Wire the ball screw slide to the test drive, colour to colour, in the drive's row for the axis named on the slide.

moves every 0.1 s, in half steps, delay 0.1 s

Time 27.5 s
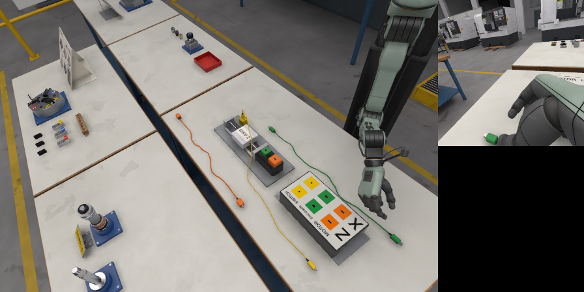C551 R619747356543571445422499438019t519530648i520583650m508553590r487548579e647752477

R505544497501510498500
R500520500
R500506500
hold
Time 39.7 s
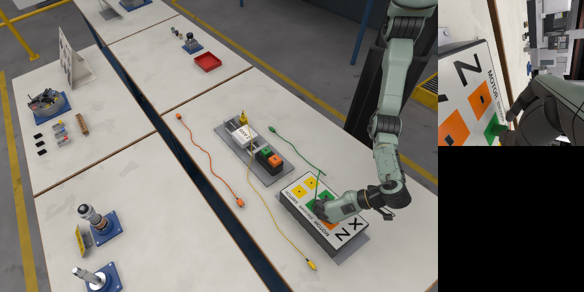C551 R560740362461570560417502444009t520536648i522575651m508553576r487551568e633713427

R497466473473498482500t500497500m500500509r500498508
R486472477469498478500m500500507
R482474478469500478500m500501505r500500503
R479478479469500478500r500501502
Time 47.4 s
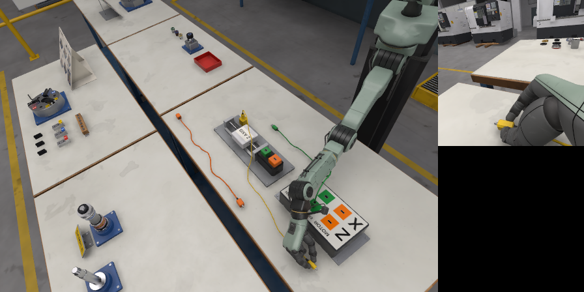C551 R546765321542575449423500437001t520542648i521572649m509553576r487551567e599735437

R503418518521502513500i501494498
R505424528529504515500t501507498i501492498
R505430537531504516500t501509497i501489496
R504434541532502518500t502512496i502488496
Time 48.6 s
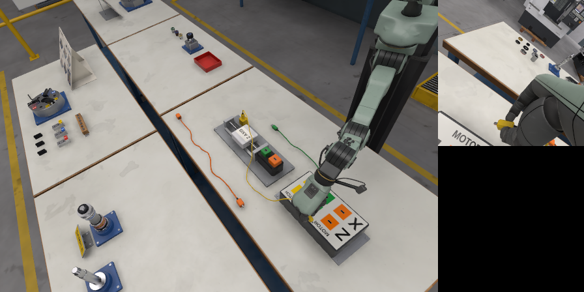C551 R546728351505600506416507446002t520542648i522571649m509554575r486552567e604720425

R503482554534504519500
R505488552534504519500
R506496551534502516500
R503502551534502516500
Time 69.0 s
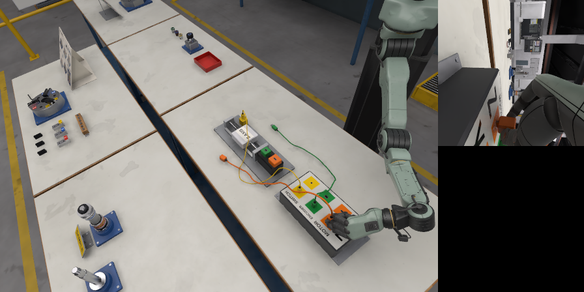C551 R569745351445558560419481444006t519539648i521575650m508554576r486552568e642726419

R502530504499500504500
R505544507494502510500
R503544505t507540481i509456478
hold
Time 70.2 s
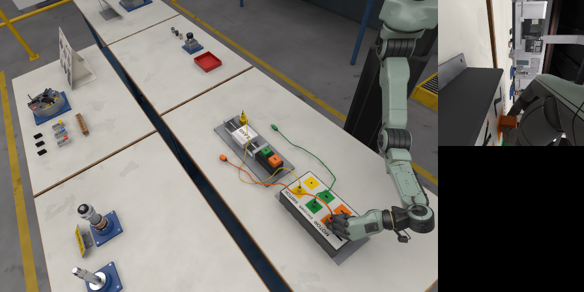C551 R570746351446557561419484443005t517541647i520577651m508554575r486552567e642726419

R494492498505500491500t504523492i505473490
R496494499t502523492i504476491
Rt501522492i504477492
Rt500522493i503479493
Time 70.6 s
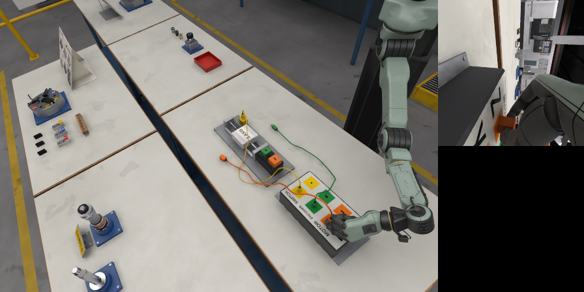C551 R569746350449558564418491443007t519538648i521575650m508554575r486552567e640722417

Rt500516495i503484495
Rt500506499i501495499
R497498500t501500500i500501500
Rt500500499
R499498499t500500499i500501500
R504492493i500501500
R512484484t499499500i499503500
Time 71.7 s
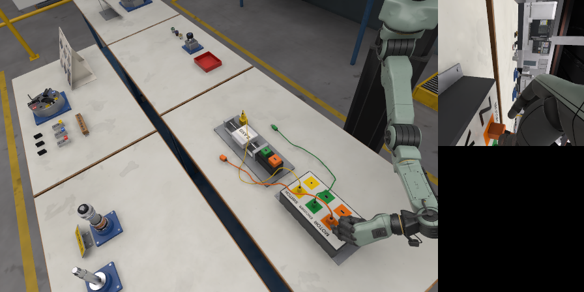C551 R574739344449558564418490443019t519529648i520583650m508553579r486549572e642712412

R508492491m500500508r500500505
Rm500502505r500500504
Rt501501500m500501503
hold
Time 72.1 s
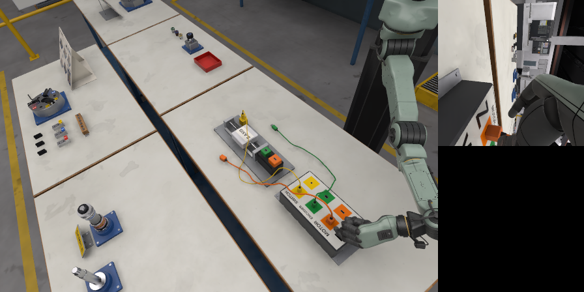C551 R575738342449558563418490443022t519527649i520585650m508552588r486549579e643707410

hold
R500490500e500488500
R500476500e500472500
R500462500e500460500
R499452501e500456500
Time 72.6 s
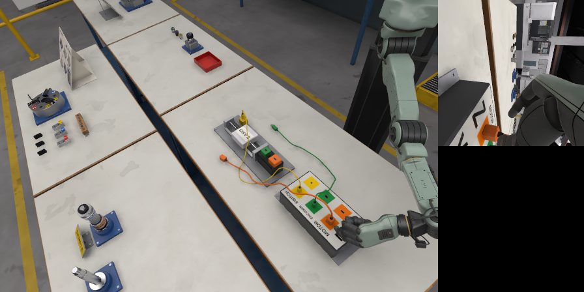C551 R575735342449558563418490443021t519528649i520585650m508552589r486549580e643704410

R500444500e500456500
R500454500e500460500
R500462500e500462500
R500462500e500462500
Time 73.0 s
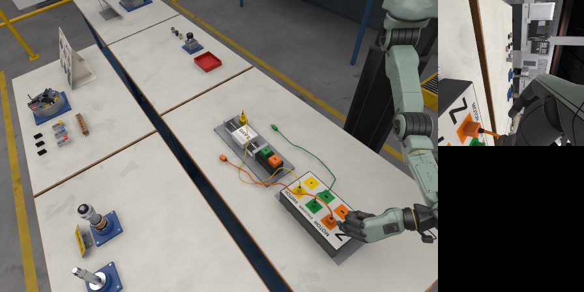C551 R575724342449558563418490443021t519528649i520585650m508552589r486549580e643694410

R500462500e500462500
R499468501e500464500
R499480501e500468500
R500494500
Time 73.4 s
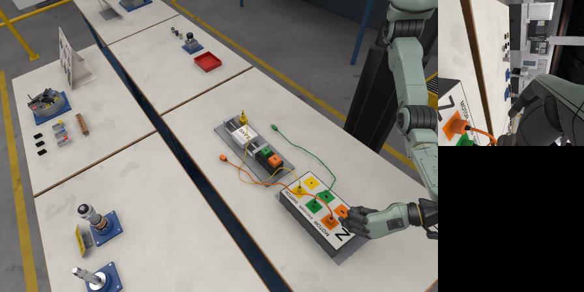C551 R575716342449558563418490443021t519528649i520585650m508552589r486549580e643686410

hold
hold
hold
hold
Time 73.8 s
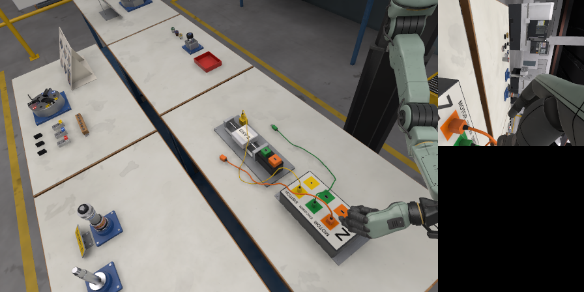C551 R575716342449558563418490443021t519528649i520585650m508552589r486549580e643684410

R496484504t500498500i500501500
R491472510499498499500t500496500i500503500
R481472518497496497500
R475476526497496495500
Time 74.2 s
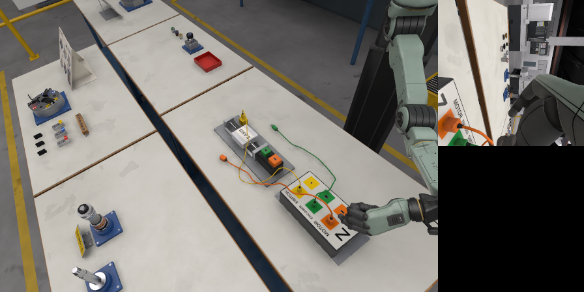C551 R574712343449559562419491442025t519525649i520586650m508552589r486549580e643687411

R472476529497496495500
R471476533497494495500
R459480544495492493500
R447486554497492492500
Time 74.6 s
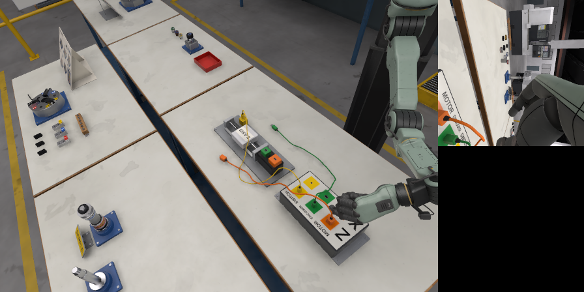C551 R567707350449563558421493439027t519524649i520587650m508552589r486549580e639697416

R436490564497492492500
R429492571494492492500
R427498574494492492500
R427502577497492492500
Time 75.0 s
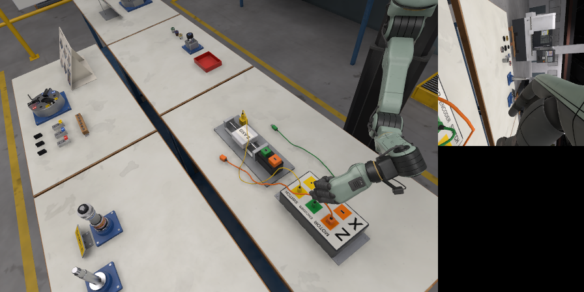C551 R553705365449569551425495434027t519524649i520587650m508552589r486549580e630708425

R425506576497492492500
R427510574495492490500
R427514574495492490500
R427518574495494493500
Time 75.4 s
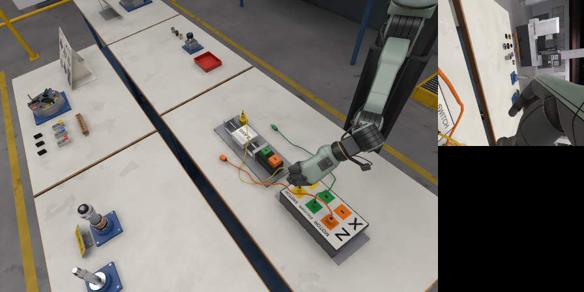C551 R536707381451575545430497429027t519524649i520587650m508552589r486549580e619715435

R427520574495494493500
R428522573494492492500
R428522573494492492500
R430526574495492493500
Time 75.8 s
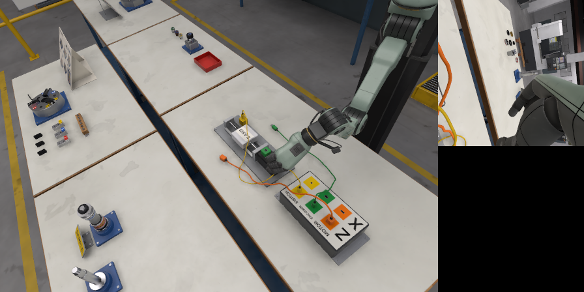C551 R520712397453579539434499425027t519524649i520587650m508552589r486549580e609720447

R431530572495492493500
R429532571494492492500
R429532571494492492500
R431536570497492492500
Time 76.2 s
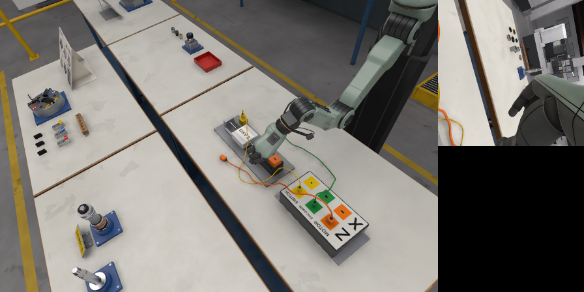C551 R504719413456583533439500421027t519524649i520587650m508552589r486549580e599722459

R432538568495492493500
R432540568494492492500
R434544569494492492500
R435546568495492493500
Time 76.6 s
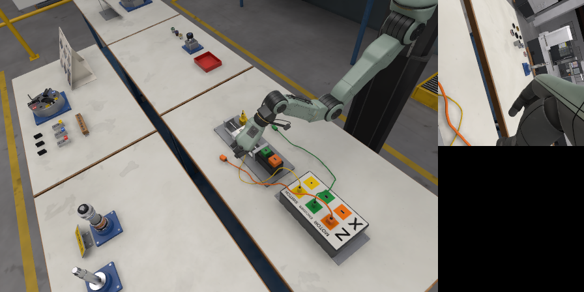C551 R489728428460587528444501417027t519524649i520587650m508552589r486549580e591721471

R436552564494492492500
R439556561494490492500
R444560557494490492500
R451564550493490493500
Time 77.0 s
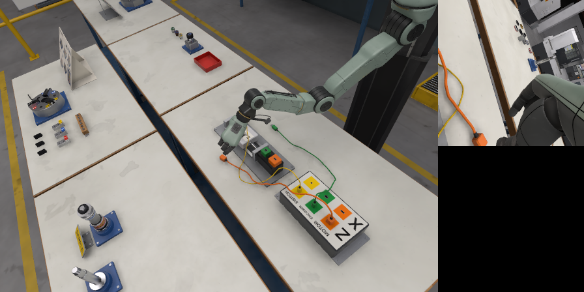C551 R475740442464591522450501413027t519524649i520587650m508552589r486549580e584718481

R465560536494492495500
R481544518497496497500
R493526505
R500510500
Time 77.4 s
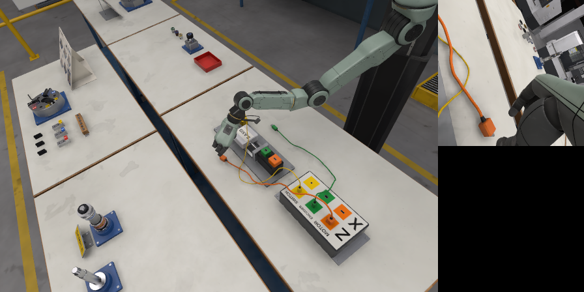C551 R468752449467593517454500411027t519524649i520587650m508552589r486549580e579714488

hold
hold
R500508497502500504500
R498516496506502508500
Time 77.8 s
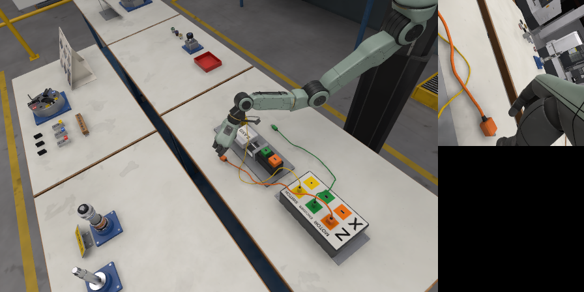C551 R468753449466593517454499411027t519524649i520587650m508552589r486549580e579714488

R499530492509504514500
R499542492511504521500
R501548493510504522500
R501544496510504519500
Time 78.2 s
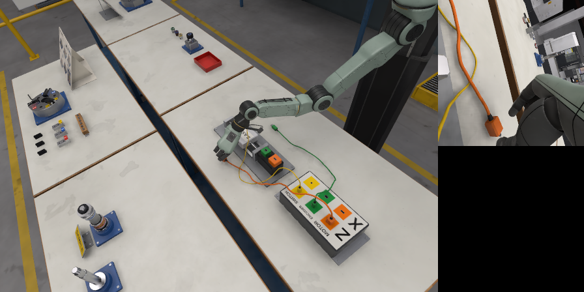C551 R468760448456587524452500412027t519524649i520587650m508552589r486549580e584720486

R503534497506502511500
R501524498
R499516502
R500510500
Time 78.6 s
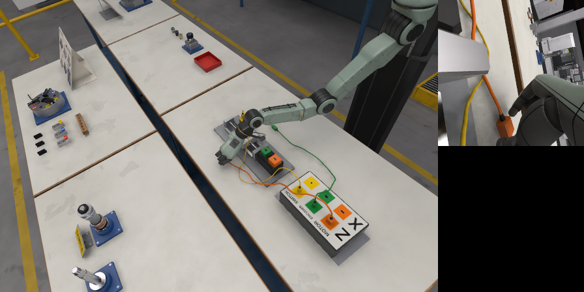C551 R467767447451583528451500413027t519524649i520587650m508552589r486549580e589725485

R500504500
hold
hold
Rt500504500i500497500
Rt500507500i500494500
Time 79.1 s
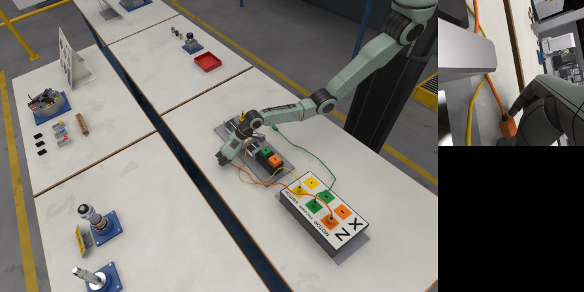C551 R467768447451583528451500413027t519524649i520587650m508552589r486549580e589725485

Rt500507500i500494500
Rt500506500i501494500
Rt500505500i501494500
Rt500505500i501494500
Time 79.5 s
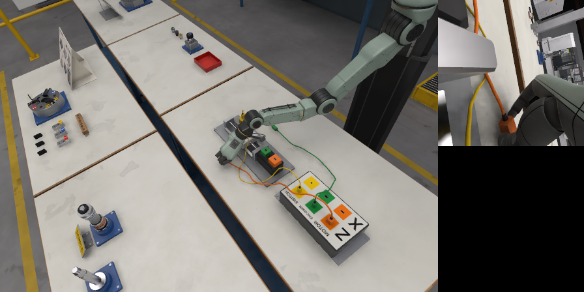C551 R467768447451583528451500413015t520532649i520580650m508552589r486549580e589725485

Rt500505500i501494500
Rt500506500i501494500
Rt500505498i500494498
Rt501513496i501487496m500500497r500500497
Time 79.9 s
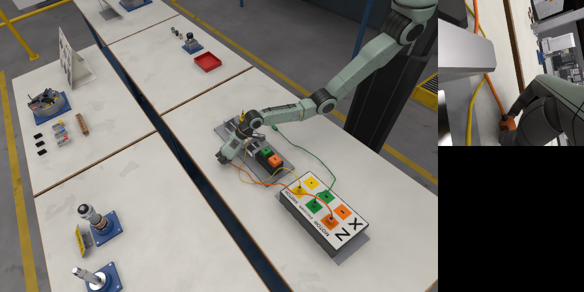C551 R467768447451583528451500413009t519535650i521576651m508552589r486549580e589725485

Rt502521493i503480493m500500496
Rt502522493i503480493r500500496
Rt503522493i504479493m500500496r500500497
Rm500500496r500500497
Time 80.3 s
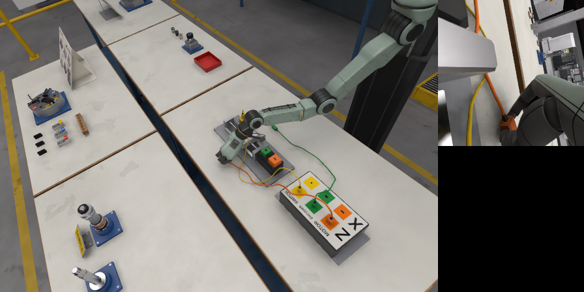C551 R467768447451583528451500413007t519537648i521574650m508552585r486549576e589725485

Rm500500496r500500497
Rm500500496r500501497
hold
Rm500500496r500501497
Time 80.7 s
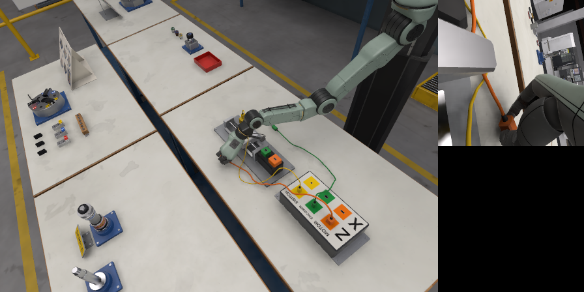C551 R467768447451583528451500413007t519537648i522574650m509553580r486549572e589725485

R500496500
R500484500t504522493m500501497r500501497
R501464498498502499500
R507442498494502495500
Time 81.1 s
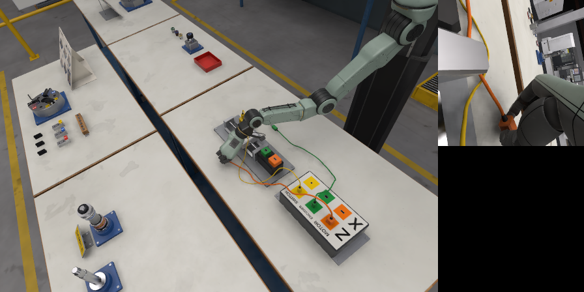C551 R467765447451583528450500413007t519537648i522574650m509553576r486550569e589725485

R511428496488504489500r500501499
R517430493481508483500
R525440487477508477500
R530450484476508476500
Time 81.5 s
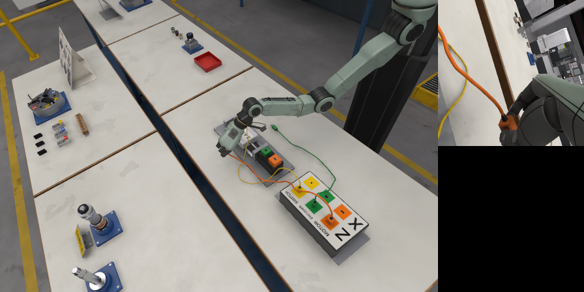C551 R471751446460590520446495416008t519537648i522574650m509554576r486551568e586722485

R534452482473510476500
R538456481474510475500t505522493
R541460480474510475500
R543462479473510476500
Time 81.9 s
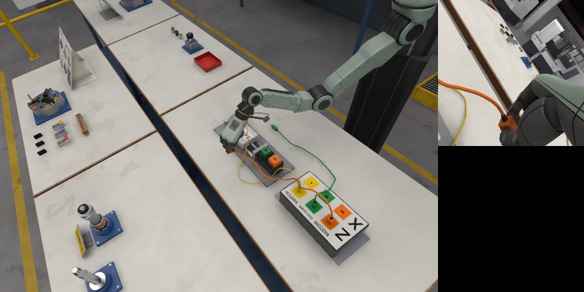C551 R480742441478597504439490421008t519537648i522574650m509554576r486552568e584720486

R544466477474508475500
R544470477474508475500
R545470479474510478500
R547474477476510476500
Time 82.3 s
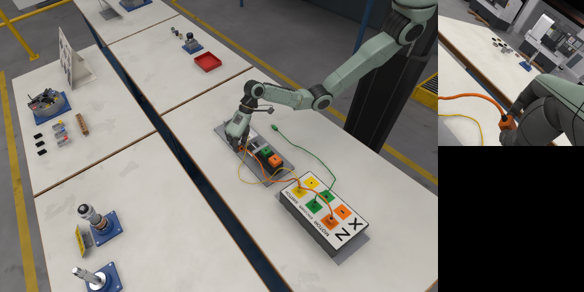C551 R490734436495599485431486429008t519537649i522574650m509554576r486552568e584721488

R547476477474508475500
R545480479473508476500t506522493
R544484480473508476500
R543486479476508476500
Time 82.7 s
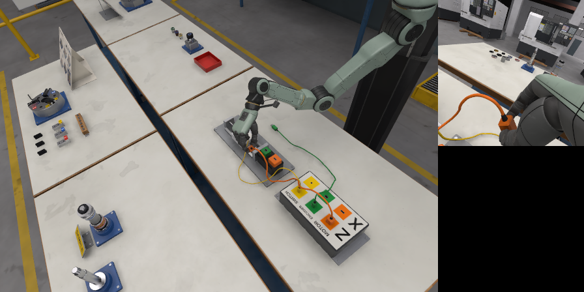C551 R501729430511593466424486437008t520537649i522574650m509554576r486552568e587724489

R544490480476508476500
R544494480473510476500
R540500482473510476500
R536506484475508478500
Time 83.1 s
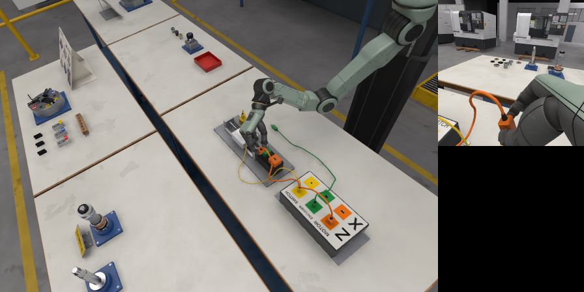C551 R512727425523582447417488445008t521537649i522574650m509554576r486552568e592729491

R532514485475508478500
R528524487477508477500
R521530492479506481500
R512532495486504488500
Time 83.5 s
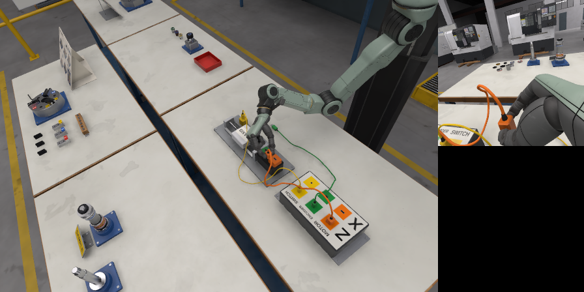C551 R519730421532566432412493452008t522537649i522574650m509554576r486552568e599736493

R505528497494502495500
R501516499
hold
R500498500500500500500
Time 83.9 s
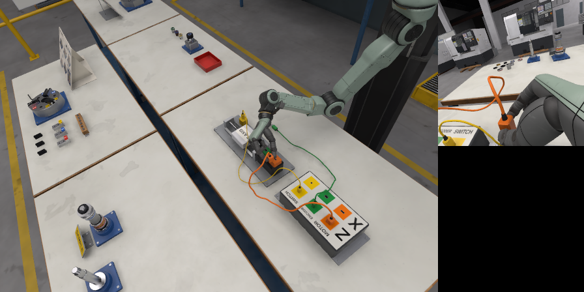C551 R520734420534561428411495454008t522537649i522574650m509554576r486552568e603739494

hold
hold
R512500513498498506500
R523502525496496510500
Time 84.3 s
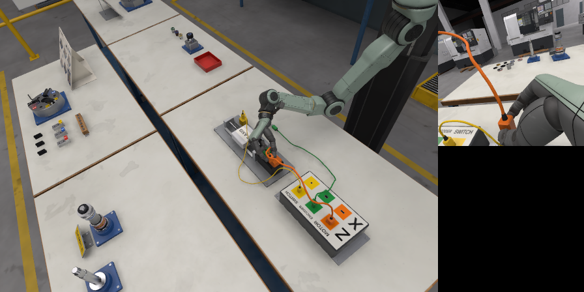C551 R520734420534561428412494454008t522537649i522574650m509554576r486552568e603739494

R529510531495494512500
R526516528495494512500
R517518517498496506500
R506516508t502522493
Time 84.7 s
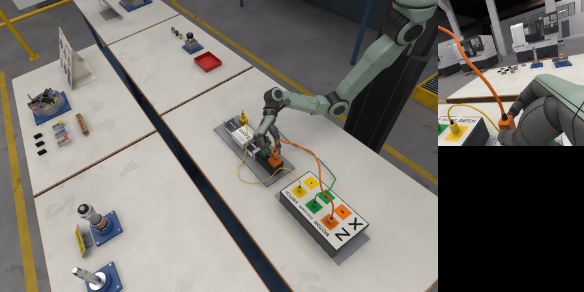C551 R526737427531562428414485451008t522537649i522574650m509554576r486552568e609743498

R502514501
R500512500
R500510500
R500510500
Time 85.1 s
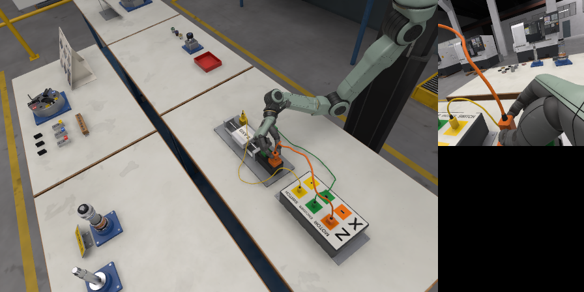C551 R526740427531562428414485450008t521537649i522574650m509554576r486552568e611744499

R501510499499500501500
R503512500
hold
R500512500
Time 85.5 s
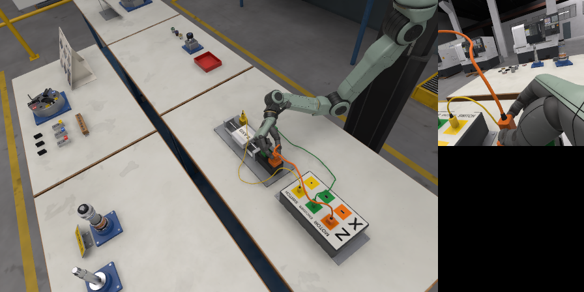C551 R526740427531561427415484450008t522537649i523575650m509554576r486552568e612744499

hold
hold
hold
R501518499500498500500t502525492i503474490
